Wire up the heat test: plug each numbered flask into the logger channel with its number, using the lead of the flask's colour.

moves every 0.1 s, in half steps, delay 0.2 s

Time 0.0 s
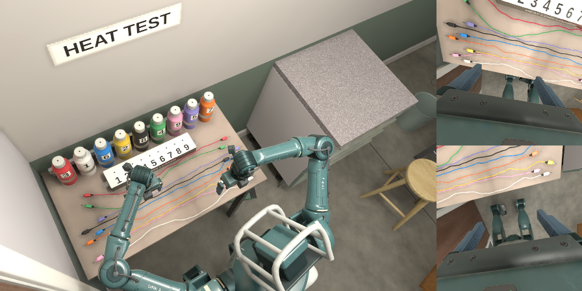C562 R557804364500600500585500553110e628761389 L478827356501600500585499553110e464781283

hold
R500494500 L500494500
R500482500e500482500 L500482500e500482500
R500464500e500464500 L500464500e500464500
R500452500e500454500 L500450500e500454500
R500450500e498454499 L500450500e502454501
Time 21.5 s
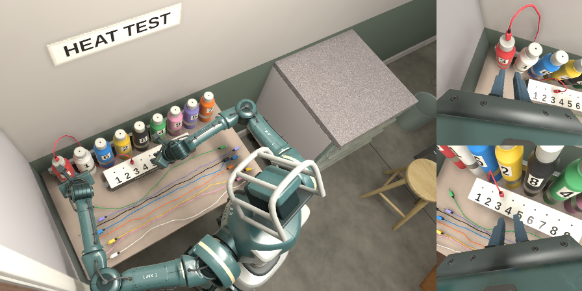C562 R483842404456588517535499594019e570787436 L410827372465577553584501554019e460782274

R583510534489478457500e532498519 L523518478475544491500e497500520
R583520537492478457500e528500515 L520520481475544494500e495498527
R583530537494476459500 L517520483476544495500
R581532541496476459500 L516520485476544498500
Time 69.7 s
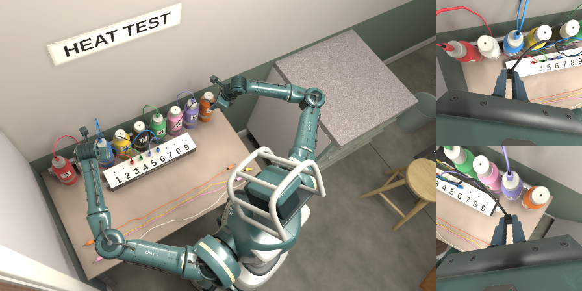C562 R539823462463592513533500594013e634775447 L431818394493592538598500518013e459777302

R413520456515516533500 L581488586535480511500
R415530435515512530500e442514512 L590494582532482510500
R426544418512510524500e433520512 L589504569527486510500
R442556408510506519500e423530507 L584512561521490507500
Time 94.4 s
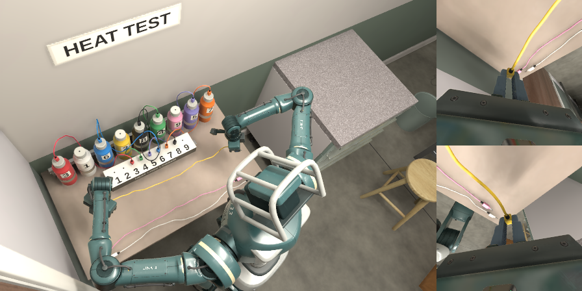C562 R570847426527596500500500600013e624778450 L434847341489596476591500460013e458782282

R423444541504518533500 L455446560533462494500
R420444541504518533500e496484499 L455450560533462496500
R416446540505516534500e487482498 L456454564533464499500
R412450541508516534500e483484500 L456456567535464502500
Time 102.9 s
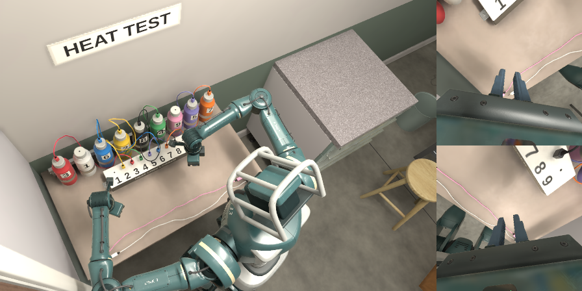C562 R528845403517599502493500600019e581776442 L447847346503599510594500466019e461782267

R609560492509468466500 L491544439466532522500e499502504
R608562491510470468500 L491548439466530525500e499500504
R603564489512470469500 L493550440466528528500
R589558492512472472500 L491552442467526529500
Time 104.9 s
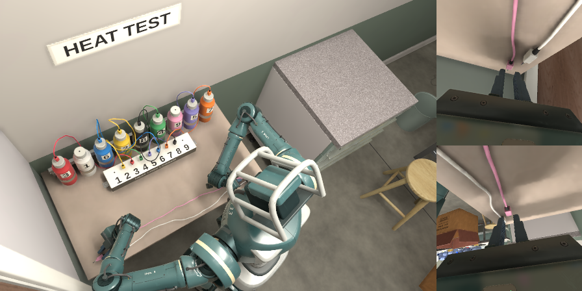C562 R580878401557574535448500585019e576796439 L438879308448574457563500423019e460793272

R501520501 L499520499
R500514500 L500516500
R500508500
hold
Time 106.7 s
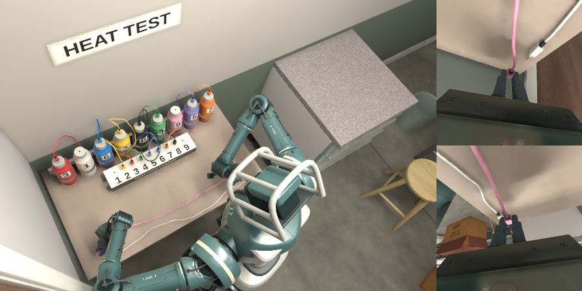C562 R579870405551583523459500591013e589787446 L437870313460583461570501429013e461789268

R461416569492532535500 L491416589529476478500
R458420574494532537500 L490422596530474479500
R456424576495532535500 L488428600531474481500
R456428578498532535500 L487432604533476482500
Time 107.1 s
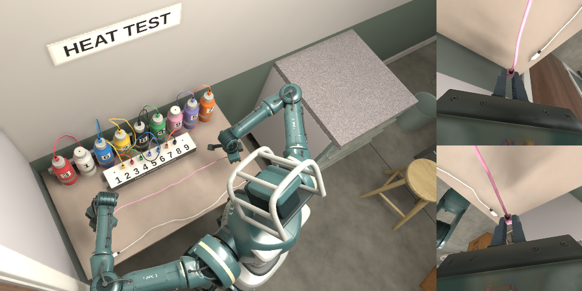C562 R571851417531595507480499598013e615774450 L435851330481594474582501443013e460782272

R453432581501530538500 L488438606533476485500
R450436584502530540500 L491444612534476486500e498486555
R449442583504530538500 L492448616537476487500e499490557
R445444581508530540500 L496452620538476488500e500494558
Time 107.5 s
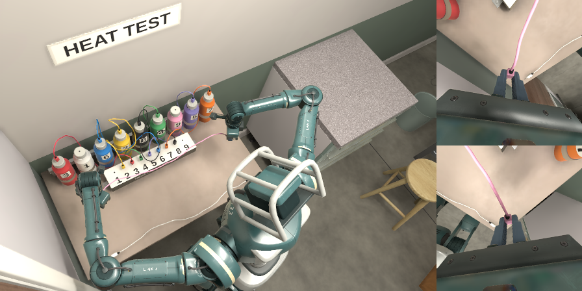C562 R561835434505600500504500600013e632772447 L433836352497600494591500459013e458779284

R442450578511528540500 L504462622540478489500e502498554
R439456570512524538500e506496497 L518472625540480492500
R437462561511522537500e497494500 L532478625540482495500
R438470548512520533500 L550488618537484495500
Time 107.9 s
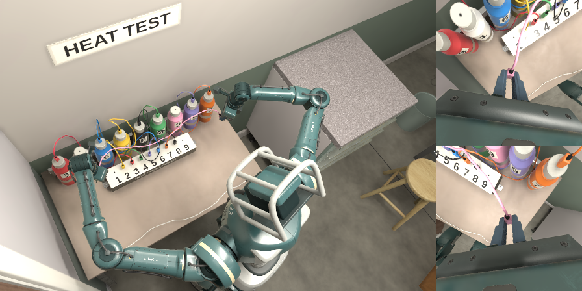C562 R550823451477597506525500597013e638772446 L432826377505598521597500476013e458777296

R441478534512518530500 L565496610534486495500
R445482517512514527500 L580504598530488496500
R449488505511510523500 L590508588527490499500
R453492495510508519500 L598512578523492500500e505510526
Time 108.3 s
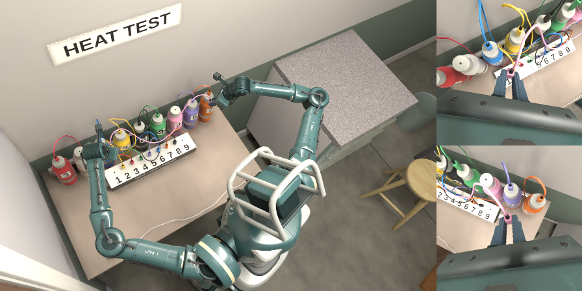C562 R537816462456588519539500592013e636772446 L442822403505588547599500488013e459780305

R455496491508506517500 L602514571520494500500e508502531
R458500488507506516500 L605520563518496499500e509504533
R461502485508506514500 L607522556516496499500
R462502481507504513500 L609524547514496500500
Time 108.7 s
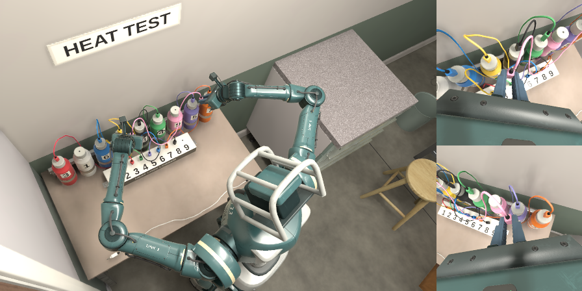C562 R526814462445578528545500589013e632771447 L463824420502579562600501495013e461782311

R464508480505502511500e470494504 L611530540513498499500
R466512482506502509500e470496504 L611540532513498499500
R469514482504502507500 L609548523510498499500
R472520483503502506500 L606562512507498499500
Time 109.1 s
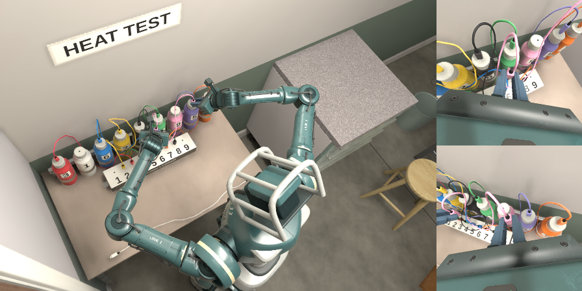C562 R518815458439571534548500588013e626772448 L486830430502572570600501497013e464785320

R475524485 L592572503506498500500
R476528493503500503500 L572590500
R476532501 L552602502
R467530518 L524592522e531558523
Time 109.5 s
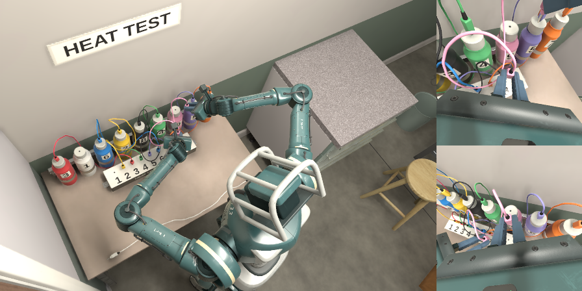C562 R512819455436568536549500587013e620773449 L508842433501568574600500499013e469795329

R460522530 L499568540e531534529
R461516535 L488540545e525514526
R470510529 L487518538e519502523
R483504517 L490504524501500501500e511498514
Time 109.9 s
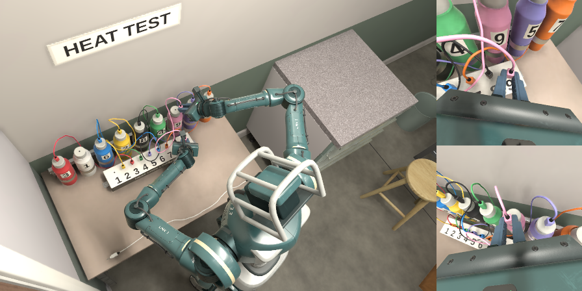C562 R504825458436567537549500587013e613776450 L515861437501567574600500499013e475807335

hold
hold
hold
R499506499 L500506497
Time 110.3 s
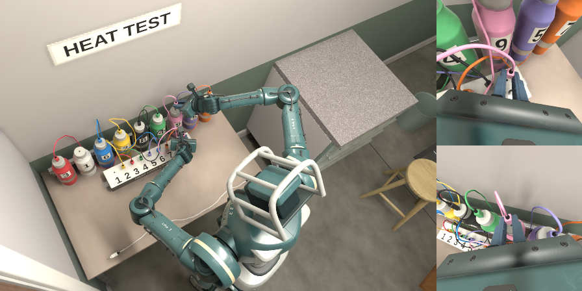C562 R500826462436567537549500587013e609776450 L513863443501567574600501499013e478807338

R499512499499500501500 L501510496499500499500
R499516499 L501512496
R501514501 L500510497
R500516500 L500512500
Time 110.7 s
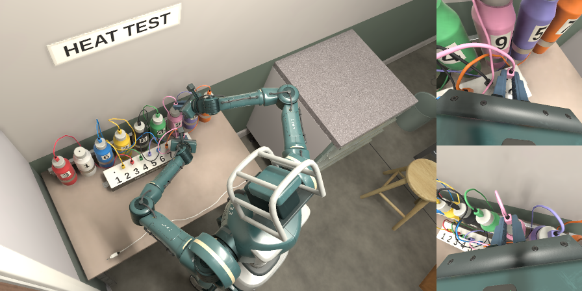C562 R500828461435567537549500587013e609777450 L513864442501567574600500499013e478808338

R500516500 L500512500
L500512500
R500510500 L500516500
hold
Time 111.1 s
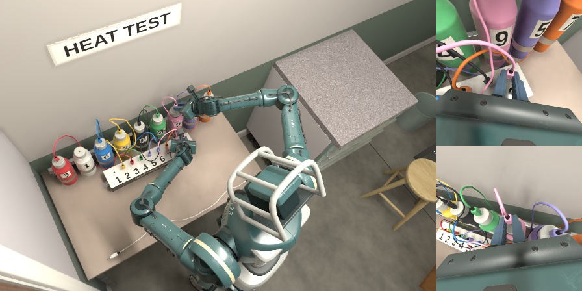C562 R500830462435566537550500587013e609778450 L513867442501567574600500499013e479810337

L500512497499500499500
R499510499499500499500
hold
hold
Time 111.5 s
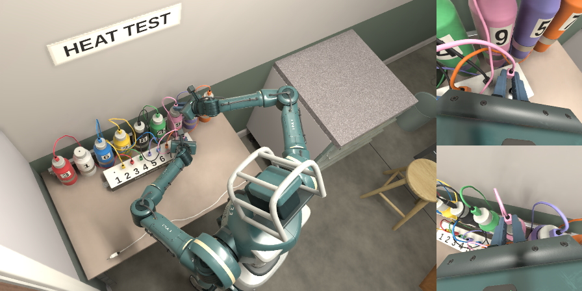C562 R500830462435566537549500587013e609779450 L513867442501566575600500498013e479811337

R500528500496500496500 L500526500494500500500
R497546500496500493500 L500542500492500500500
R497558500494500491500e479510498 L500552500490500498500
R497566500493500490500 L500560500490500498500e515512513
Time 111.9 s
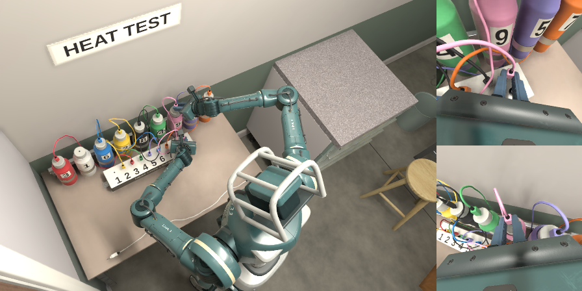C562 R500831462435566537550500587013e609779450 L513868442501566575600500498013e479811337

R497566500490498490500 L500564500e517512512
R497564500 L500564500487500498500e515512510
R494512511499500499500 L494510508499500499500
hold
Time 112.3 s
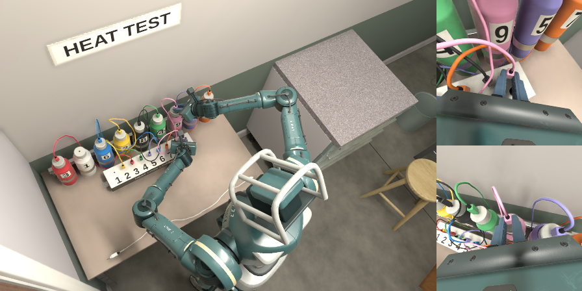C562 R500833461436566538550499586013e607779450 L513869442501566575600501499013e480811338

hold
hold
hold
R496508510500500500500 L496508507499498501500
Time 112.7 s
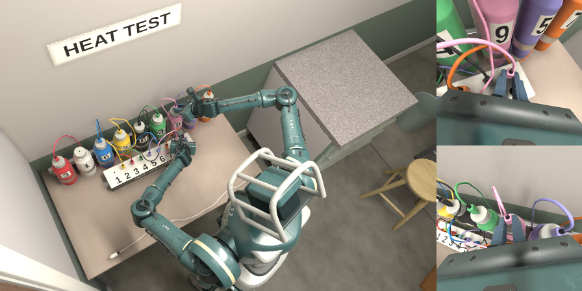C562 R500833462436567537550500587013e608779450 L513869442502566575600500498013e479812337

L496506507
R496506510 L496504507499500501500
L496504507499500501500
hold
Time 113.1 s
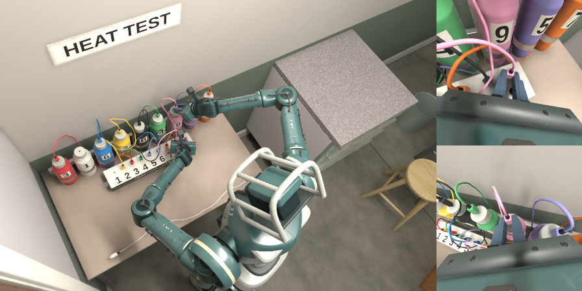C562 R500833462436567537550500587013e608779450 L513869442501567575600500499013e479811338

hold
L496526507497500500500
L496546507494500500500
L496564507493498501500
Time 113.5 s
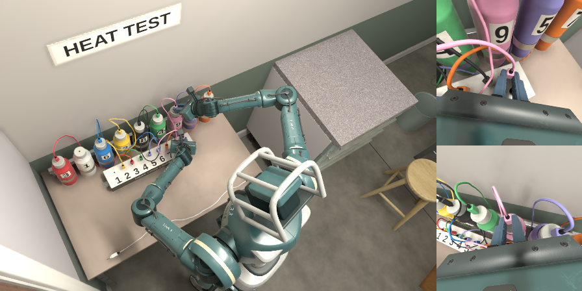C562 R500833462436567537550500587013e608779450 L513869442501567574600500498013e479811338

L494578508490498501500e527522516
R494506508499500501500 L494576506
R497508508497500500500 L497508506499500499500
hold
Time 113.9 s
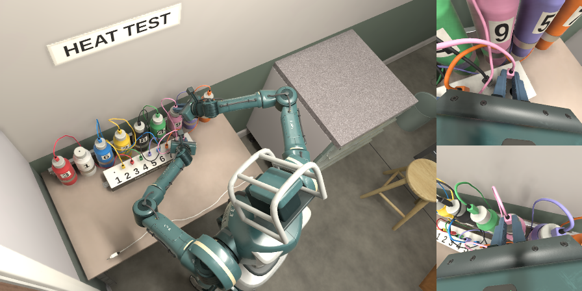C562 R500833462436567538550499587013e608779450 L513870443501567574600500498013e480811339

hold
hold
hold
L499504504
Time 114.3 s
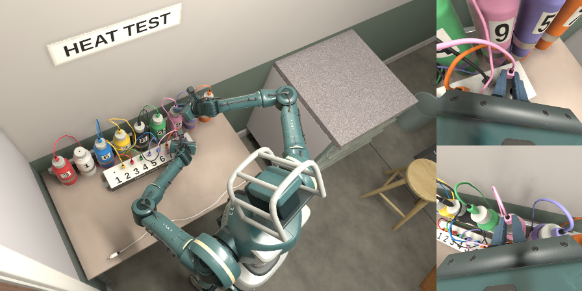C562 R500833462436567536550501587013e608779450 L513870443502568574600500498013e480811338

L500502503501498501500
hold
hold
hold
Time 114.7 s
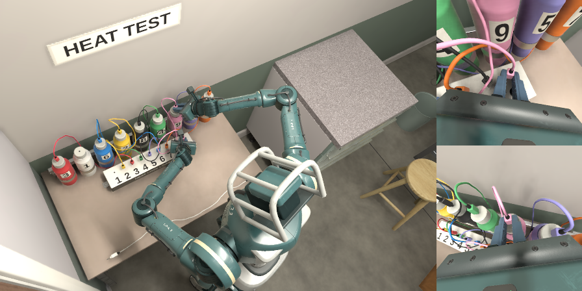C562 R500833462436568536550501587013e608779450 L513870443501567574600500499013e480811338

R497508508501502499510 L500502503500500500510
R497508508501502499506 L500502503500500500506
hold
hold
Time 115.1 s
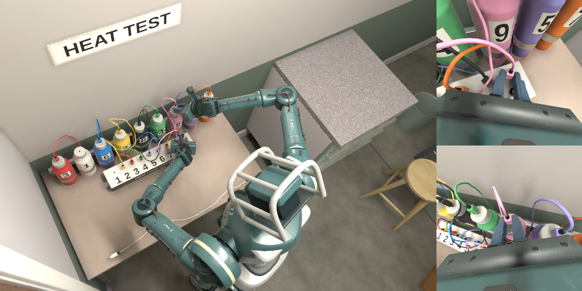C562 R500833462436568537550500587018e608779450 L514870443501567574600500499021e480811338

hold
hold
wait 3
L499502499
hold
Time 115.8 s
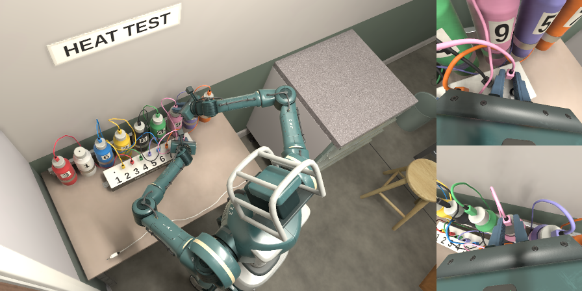C562 R500834463436568537550500586019e608779450 L513870443501567574600500499019e480812338

hold
L500500500
hold
R504498499 L500498497
R517486489500500497500 L499482484497500500500
R533472477499498496500 L498462466494500500500
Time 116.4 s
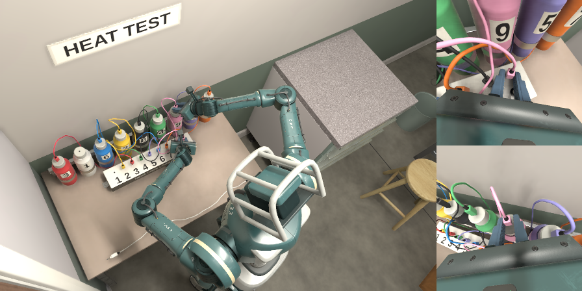C562 R500834463436568537550500586019e608779450 L513870443501567574600500499019e480812338

R557460456495496489500 L494434442489504500500
R579460435489492480500 L489414425482508501500
R590474421485486470500e554462492 L479406415477516502500
R593494415482482464500e545470492 L472412410474526502500
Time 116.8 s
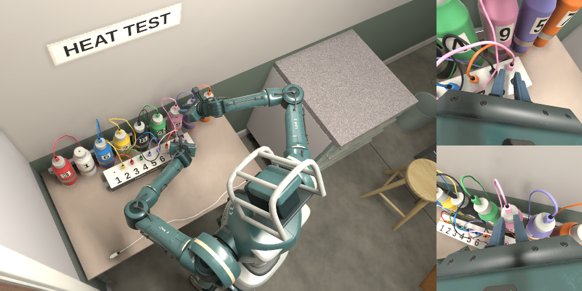C562 R509828456440572534549499587019e614776450 L512860434502571570600500497019e474806334

R592514422482478461500e538484494 L462428403474536502500
R589526431484476460500e528492495 L455446396479544504500
R583534439485474459500 L448468392484550504500
R579538446487472460500 L445486389486552503500
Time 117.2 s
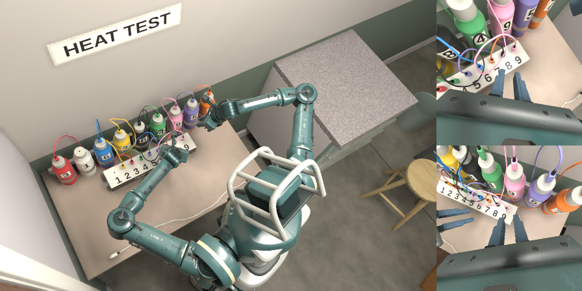C562 R529827440457589518536499593019e624770449 L505843414513582555597501476019e464787321

R576544452489472460500 L443502386486550505500
R573548455492470460500 L441512384486550508500
R569548456495470460500e477498502 L440524380483548511500e494500419
R569550459498470460500 L437532380479542515500e501494429
